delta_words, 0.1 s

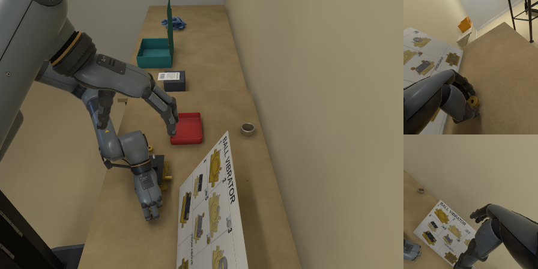R -116 305 369, 0 100 0, 99 0 12, 96, tips 17 -13 122, 29 106 123, 6 107 125, -18 107 121. L -172 756 470, 0 100 -1, -44 1 90, 25, tips 17 -25 124, 25 -68 125, 6 -66 124, -14 -43 56. Base. Camera 778, 0 68 74, 100 1 0

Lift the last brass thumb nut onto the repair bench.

R right 0t500500500 L right 1 up 24 away 1 cw 2 open 5t500502500i500498500m500497500r500501504 B500500500
